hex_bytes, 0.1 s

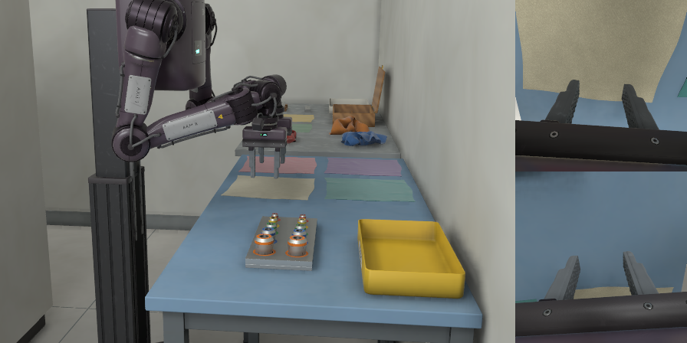R 19 390 1619, 0 100 0, -99 0 13, 50. L 43 391 1799, 1 100 0, 99 -1 -13, 50. Base. Camera 493, 0 23 97, 100 0 0

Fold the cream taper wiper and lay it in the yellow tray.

8008008008008008008AB8008008008008008008BB7FE93781A
